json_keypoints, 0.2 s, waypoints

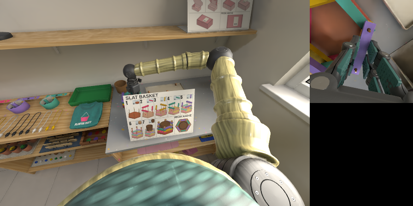R 707 -85 100, 0 -1 -100, -94 -35 0, 17. Base. Head -20 47. Camera 124 -28 656, 64 -23 -73, -34 -94 0
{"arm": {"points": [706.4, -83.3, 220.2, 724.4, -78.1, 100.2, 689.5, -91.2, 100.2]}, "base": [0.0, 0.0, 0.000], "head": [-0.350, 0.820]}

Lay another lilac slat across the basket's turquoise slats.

{"arm": {"points": [707.5, -84.6, 219.0, 717.0, -81.2, 99.0, 698.0, -88.4, 99.1]}}
